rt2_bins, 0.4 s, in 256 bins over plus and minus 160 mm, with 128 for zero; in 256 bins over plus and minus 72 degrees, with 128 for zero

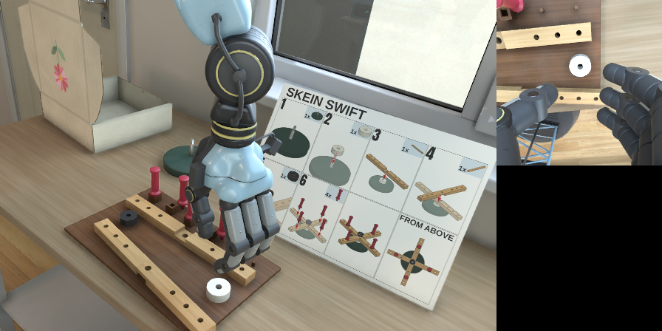R 578 -175 127, -1 0 -100, 18 -98 0, 49, tips 0 -37 176, 30 35 178, 0 35 178, -30 35 178. Camera 295 -597 560, 52 69 -50, 83 -54 11

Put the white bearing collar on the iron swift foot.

0 132 128 104 128 128 128 172 128 128 128 128 128 128 128 128 128 128 128 128
